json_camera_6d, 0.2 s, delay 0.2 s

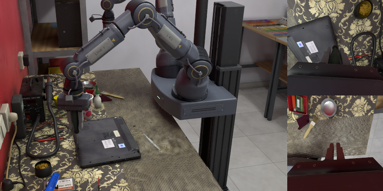R -190 -280 1887, -1 91 40, -24 -39 89, 8. L -252 111 1275, -1 91 40, -100 -3 5, 26. Base. Camera 747, 1 -91 -41
{"right": {"position": [-0.190, -0.280, 1.887], "rotation": [-0.971, 0.090, -0.220, -0.237, -0.394, 0.888], "gripper": 0.008}, "left": {"position": [-0.252, 0.111, 1.275], "rotation": [-0.055, 0.404, -0.913, -0.998, -0.029, 0.048], "gripper": 0.026}, "base": [0.000, 0.000, 0.000]}

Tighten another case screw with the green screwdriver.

{"right": {"position": [-0.191, -0.280, 1.887], "rotation": [-0.971, 0.090, -0.220, -0.237, -0.394, 0.888], "gripper": 0.009}, "left": {"position": [-0.252, 0.117, 1.278], "rotation": [-0.799, 0.237, -0.552, -0.601, -0.330, 0.728], "gripper": 0.000}, "base": [0.000, 0.000, 0.000]}
